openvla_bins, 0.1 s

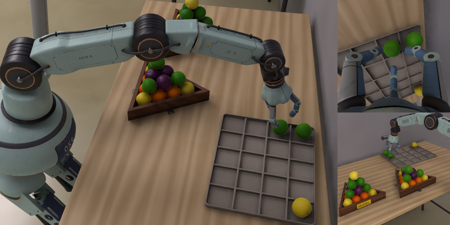R 361 11 1459, 28 68 68, 51 50 -71, 57, tips 0 -37 146, 31 18 146, -32 18 147. Base. Camera 1113, 0 -71 -70

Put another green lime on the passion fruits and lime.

129 130 130 128 128 128 101 128 128 128 128 128 128 128 128 128 128 128 128
